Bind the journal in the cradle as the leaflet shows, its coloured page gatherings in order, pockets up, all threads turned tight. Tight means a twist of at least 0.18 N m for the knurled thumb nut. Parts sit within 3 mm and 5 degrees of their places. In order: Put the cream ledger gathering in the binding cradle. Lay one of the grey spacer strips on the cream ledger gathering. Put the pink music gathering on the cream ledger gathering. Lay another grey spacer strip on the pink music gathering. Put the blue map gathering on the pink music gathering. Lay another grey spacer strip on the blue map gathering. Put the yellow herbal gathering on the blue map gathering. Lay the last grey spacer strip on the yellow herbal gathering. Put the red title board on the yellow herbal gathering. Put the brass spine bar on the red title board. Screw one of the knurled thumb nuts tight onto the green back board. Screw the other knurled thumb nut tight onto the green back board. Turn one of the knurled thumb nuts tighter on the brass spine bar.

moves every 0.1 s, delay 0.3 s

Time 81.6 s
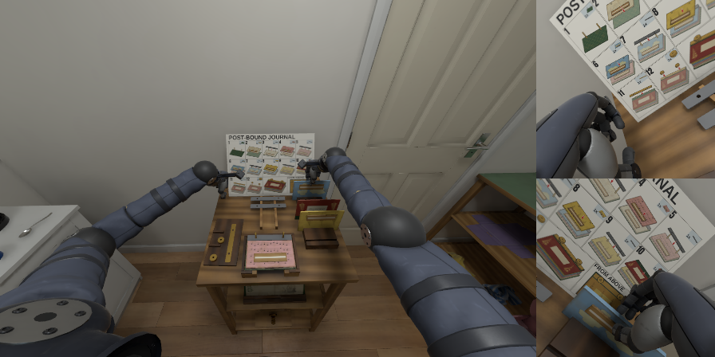C539 R550625404500600506484494599011t515533624i521559626m504559625r487559622l472562609e558567299 L459627389500600505502505400016t517474606i517432608m506457574r490460566l479461559e401593306

R499500499t500501500i500498499m500499500r500495500l501493500
Rt501516494i500491496m500497498
Rt504530486i499483492m500494496
R500500500t505539477i498478488m501491494r501494497
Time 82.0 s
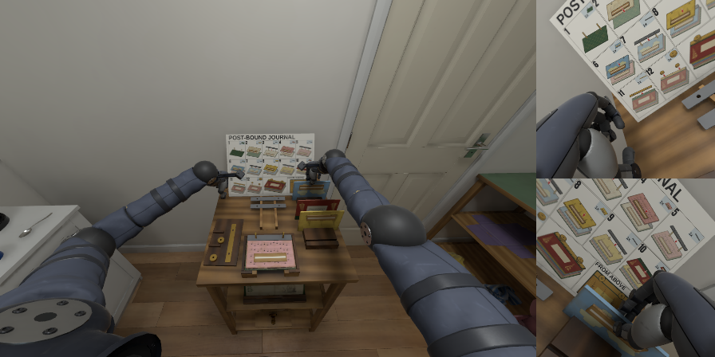C539 R550626404500600506484494599003t515536625i521554627m504553625r487552622l472555609e558567299 L459628389500600505502505400016t517474606i517432608m506457574r490460566l479461559e402593306

R500497500t505536479i497477488r502493496
R500492501t504537479i496475487m501490495r502492496l500498500e502506499
R500485501t504536480r502493497e504509500
R501479501r501494497e505504499
